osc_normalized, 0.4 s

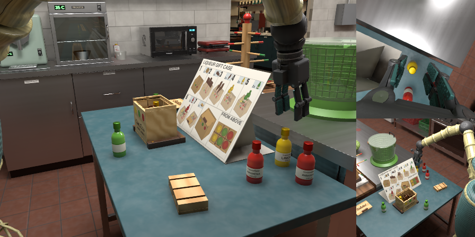R 696 -669 171, 20 -8 -98, -39 -92 -1, 51. Base. Camera -126 -859 417, 77 55 -32, 57 -82 -2

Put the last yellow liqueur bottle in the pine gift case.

[0.014, 0.015, -0.120, 0.001, 0.000, 0.014, 0.33, 0.000, 0.000, 0.000]
